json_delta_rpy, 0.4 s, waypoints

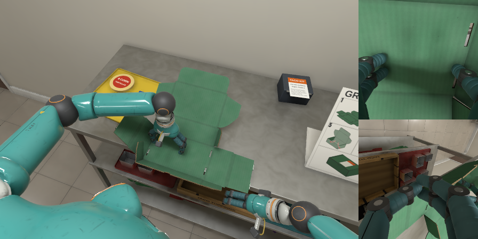R 325 -219 893, 19 71 -68, -19 70 68, 0, tips 0 -3 145, 12 5 147, -12 5 147. L 454 42 878, 2 -2 -100, 0 100 -2, 93, tips 0 57 145, 12 -53 146, -12 -52 147. Base. Camera 25 -158 1633, 58 21 -79, 34 -94 0

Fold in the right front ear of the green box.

{"right": {"position": {"x": 2.4, "y": 34.9, "z": -1.4}, "rotation": {"roll": 0.1, "pitch": 0.8, "yaw": 0.2}, "thumb": {"thumb_x": 0.0, "thumb_y": 1.5, "thumb_z": -0.9}, "index": {"index_x": 0.0, "index_y": -2.0, "index_z": -1.4}, "middle": {"middle_x": 0.0, "middle_y": -1.8, "middle_z": -1.0}}, "left": {"position": {"x": 0.3, "y": 1.4, "z": -14.2}, "rotation": {"roll": 0.4, "pitch": 0.2, "yaw": 0.1}, "grip": 0.70, "thumb": {"thumb_x": 0.0, "thumb_y": -4.0, "thumb_z": 0.9}, "index": {"index_x": 0.0, "index_y": 1.0, "index_z": 0.8}, "middle": {"middle_x": 0.0, "middle_y": 0.0, "middle_z": 0.5}}, "base": {"forward": 0.1, "left": 0.1, "turn_left": 0.0}}
